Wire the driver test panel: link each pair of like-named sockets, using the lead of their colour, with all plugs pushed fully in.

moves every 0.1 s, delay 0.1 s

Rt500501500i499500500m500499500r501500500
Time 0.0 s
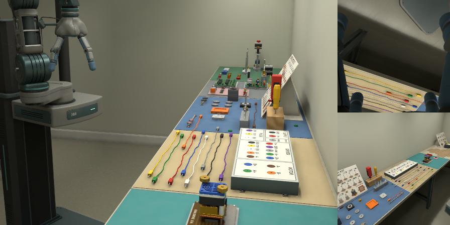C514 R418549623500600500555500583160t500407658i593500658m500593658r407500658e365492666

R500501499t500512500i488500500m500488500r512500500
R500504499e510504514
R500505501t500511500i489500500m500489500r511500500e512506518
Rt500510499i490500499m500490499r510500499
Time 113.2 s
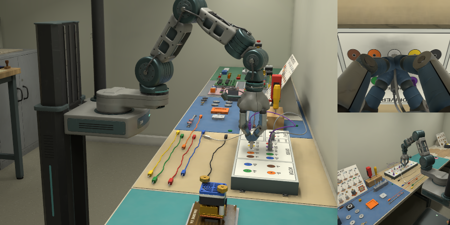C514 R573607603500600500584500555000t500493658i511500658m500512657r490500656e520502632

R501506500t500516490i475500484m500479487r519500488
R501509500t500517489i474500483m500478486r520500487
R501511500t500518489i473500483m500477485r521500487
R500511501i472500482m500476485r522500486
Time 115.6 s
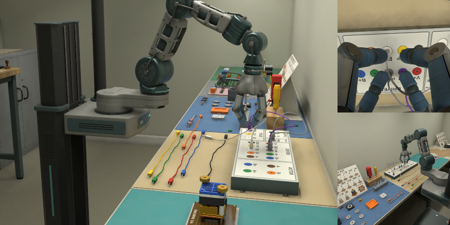C514 R568592612496600505588501547033t500474657i526500658m500526658r474500657e512497639

R476499543508514509500
R476499544508514510500
R477501544507513510500
R477503544507513510500
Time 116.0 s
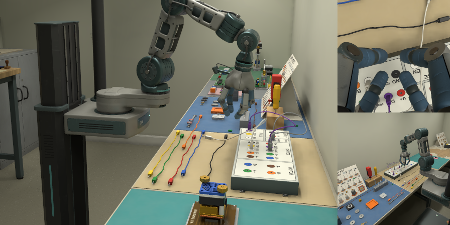C514 R558591631485597518595509529033t500474657i526500658m500526658r474500657e508495645

R477507544507513510500
R477513543507512511500
R478519541506512511500
R479523539505512511500
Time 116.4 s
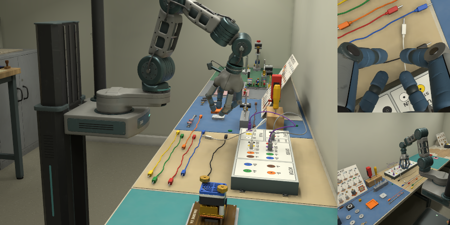C514 R548595650475592530597522512033t500474657i526500658m500526658r474500657e509495650

R481525536505511510500
R485527530504509509500
R489526522503507507500
R494523513502504504500
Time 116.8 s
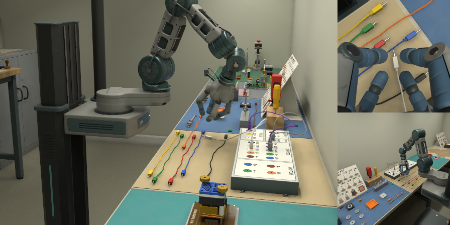C514 R541606664468586539594535500033t500474657i526500658m500526658r474500657e516498651

R497516505
R499508501500501500500
hold
R500500500500500500500
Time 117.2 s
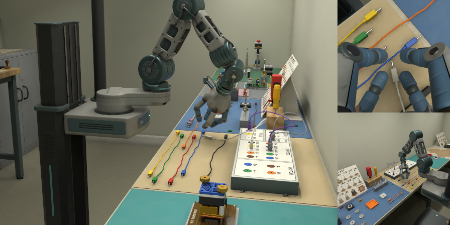C514 R539611667467585541593538497033t500474657i526500658m500526658r474500657e519500650

hold
hold
R503503498500494500500
R505506496500489500500
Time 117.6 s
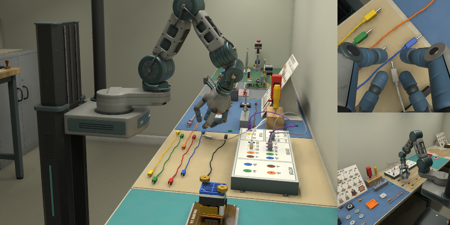C514 R539612667466585541593538498033t500474657i526500658m500526658r474500657e520500650

R507509495500487500500
R506509495500488499500
R503515497500492499500
R501521499
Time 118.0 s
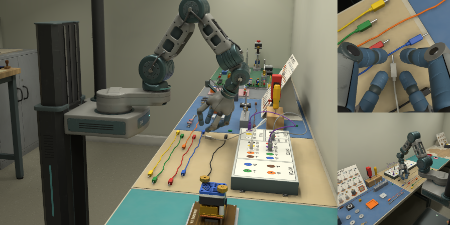C514 R542615665460585535592537515033t500474657i526500658m500526658r474500657e527504650

R500520500
R500515500t500504500i494500500m500495500r505500500
R500509500
R500505500t500504500m500496500
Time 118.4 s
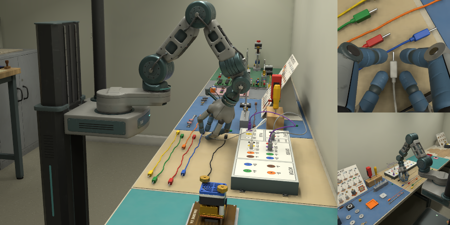C514 R542623665459585534591537516028t500476657i524500658m500523657r477500657e531507648

Rt500505500i494500500m500497501r503500501
Ri494500500m500503501r497500501
Rt500505500i494500500m500503501
Rt500505500i494500499
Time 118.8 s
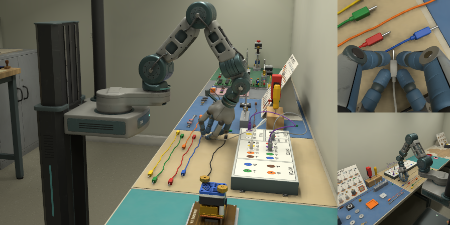C514 R542623664460585534592537516019t500481657i517500658m500519657r481500657e531507648

Rt500505500i494500500
Rt500505500i494500500
R500501500t500505500i495500500
Rt500505500i494500499
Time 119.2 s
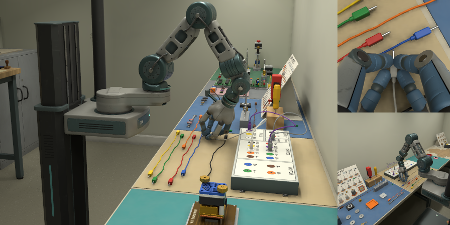C514 R542623664460585534592537516014t500487658i511500658m500520656r480500656e531507648

Rt500506499i495500499
Rt500506499
Rt500504497i493500496m500498499r502500499
Rt500510493i483500489m500488494r512500494
Rt500517489i473500482m500477488r522500488
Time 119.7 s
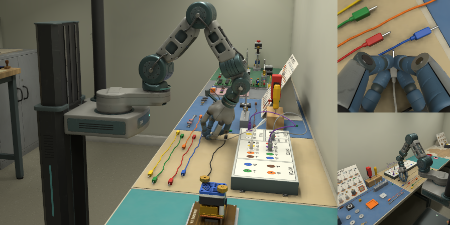C514 R542623664460585534591537516012t500489658i509500659m500520656r480500656e531507648

Rt500520487i470500478m500474484r526500485
Rt500517489i473500481m500478487r522500487
Rt500519488i471500478m500476485r524500485
R500497500t500517490i473500481m500479488r522500488
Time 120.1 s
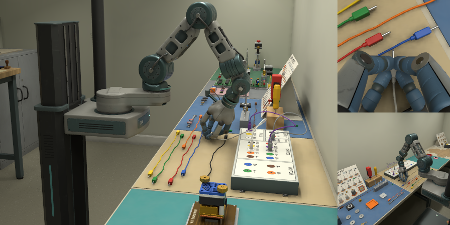C514 R542624664460585534591537516007t500491656i508500658m500517655r482500655e531508648

R500491500t500518489i471500479m500476486r524500486
R500483500t500516490i474500482m500479488r522500488e489492507
R502477498t500518488i471500479m500476485r524500485
R508474494
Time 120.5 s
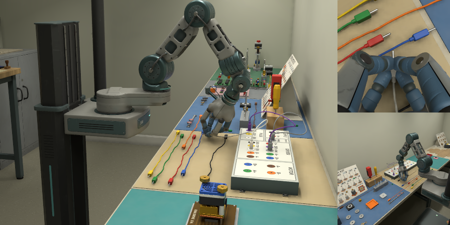C514 R542618664460585534592537516007t500491657i508500657m500517655r482500655e527504650

R512476490
R509485492t500518489
hold
Rt500513493i479500486m500483491r517500491
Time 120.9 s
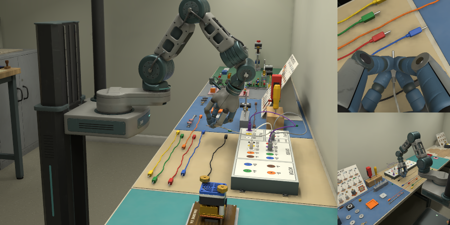C514 R546610661460585534592537516007t500491656i508500657m500517655r482500655e525503650

Rt500507496i488500492m500492496r508500496
Rt500501499i497500498m500501500r499500500
Rt500500499
Ri497500498m500499500r501500500
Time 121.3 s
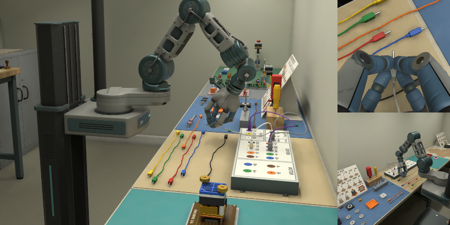C514 R546610661460585534591537516011t500489657i509500657m500519656r481500656e525503650

hold
hold
R501488499500500498500
R502475498499499496500
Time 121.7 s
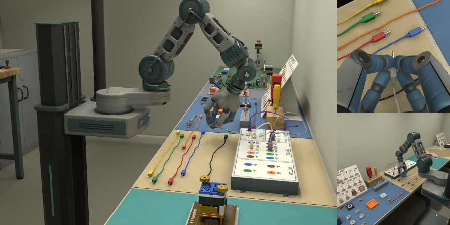C514 R546609661461585534592536516013t500488657i510500657m500520657r480500657e523502650

R505466494497497491500t500501499
R509465491496495486500
R512469489495495484500
R513476488495494483500i497500498
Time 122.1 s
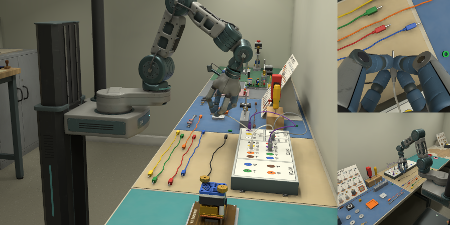C514 R550595658476593527596519520013t500488656i509500657m500520657r480500657e509495655

R513485488494494483500
R514491487494494484500
R514497488493494484500
R514501488493494484500
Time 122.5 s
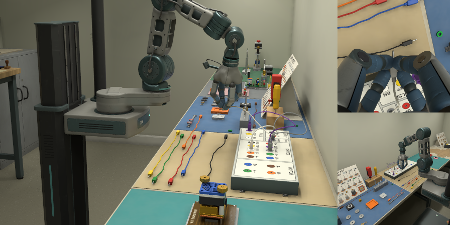C514 R557590652497599517596498528013t500488656i510500657m500520657r480500657e498492659

R514501488492494484500
R514502487492494484500
R514502487491494484500
R514502487491494484500
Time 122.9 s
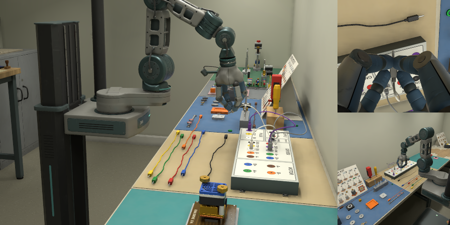C514 R563591646520598506590479538013t500488656i510500657m500520657r480500657e491492661

R515503488491494485500
R515504487491495485500t500501499
R515509487490495485500
R514514488490495485500e507500502
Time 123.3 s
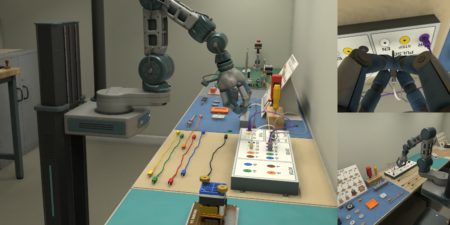C514 R570593640541591496580466549013t500488656i510500657m500520657r480500657e488492661

R510518492492496489500e517500510
R505520496494497492500e523502513
R503521499495498494500e524503509
R501522499497499496500e522505501
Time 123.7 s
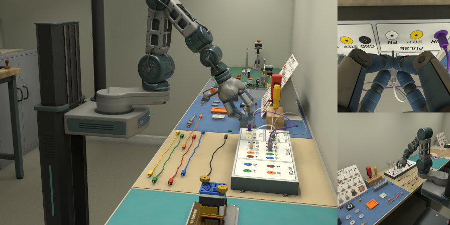C514 R574601638553584489572461557013t500487656i510500657m500520657r480500657e497492665

R500522499499500498500e520506496
R499515500
R500506501
R500501500
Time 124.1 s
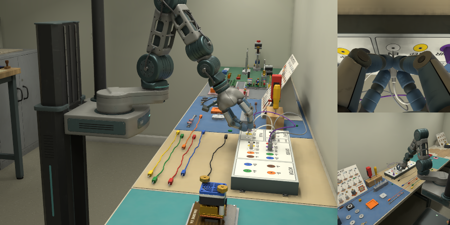C514 R574608637555583489572460557013t500487656i510500657m500520657r480500657e503494663

Ri498500498
Rt500501500
hold
hold
Ri497500499
hold
hold
hold
hold
Rt500501499
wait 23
R500504500
R501507500
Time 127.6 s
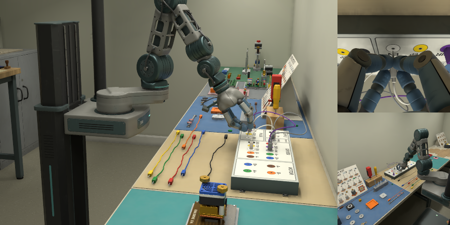C514 R574608637555583489572460557013t500487656i510500657m500520657r480500657e503494663

R502506500
R504503499500501500500e505503502
R504502499e504504504
R502502500500500501500e503503502
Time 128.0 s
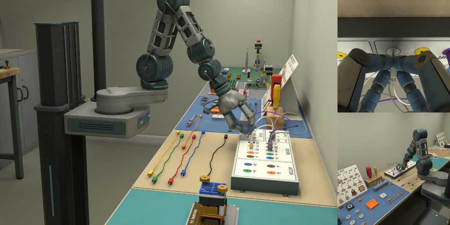C514 R576610637555583488572460557013t500487656i510500657m500520657r480500657e506495663

R498502500500500502500e500501502
R494501500501500503500e498500504
R492500501501500504500e496500505
R492500501501500505500e496499505
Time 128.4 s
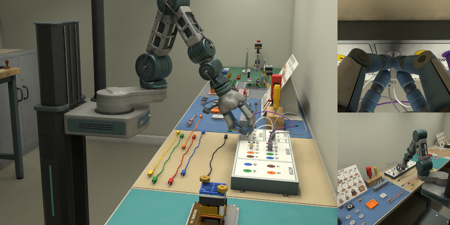C514 R573610637551585489574463557013t500487656i510500657m500520657r480500657e505496664

R495501500
hold
hold
hold
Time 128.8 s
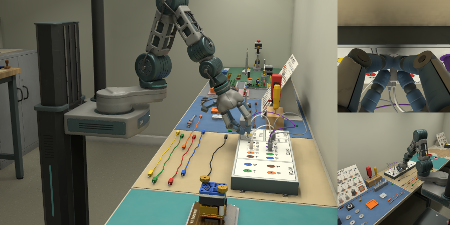C514 R572611637549587490575465556013t500487656i510500657m500520657r480500657e504495665

hold
hold
R500501500500500501500
R501500500501500507500
R502499500503500513500
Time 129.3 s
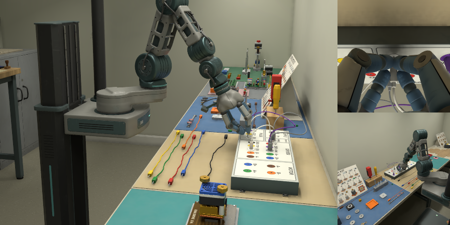C514 R572611638547588490575466556013t500487656i510500657m500520657r480500657e505496665

R503499499504500516500
R503499499503500516500
R503499499503500516500
R503499500503500516500
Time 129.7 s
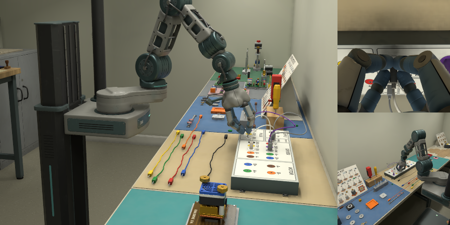C514 R573610637526596494581481555013t500487656i510500657m500520657r480500657e511497664

R502499499504500516500
R502500499504500515500
R502500500502500509500
hold
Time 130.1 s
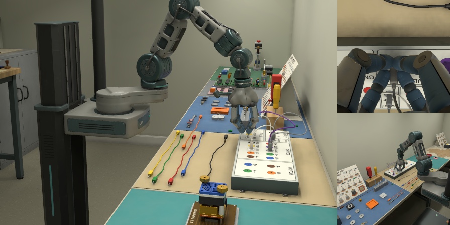C514 R573610637505600499584496554013t500487656i510500657m500520657r480500657e518501661

R499500500500500501500
hold
hold
hold
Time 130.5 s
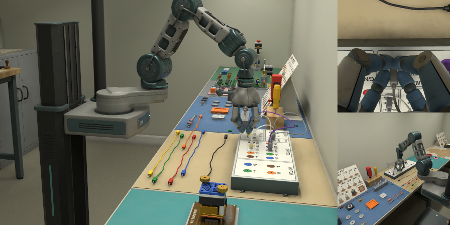C514 R573610637503600499584498554013t500487656i510500657m500520657r480500657e518501661

R500502500
hold
hold
hold
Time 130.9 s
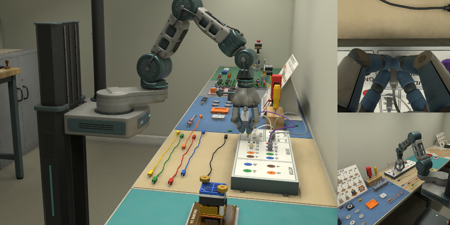C514 R573610637503600499584498554013t500487656i510500657m500519657r480500657e519501661

R500502500
hold
hold
R500501500
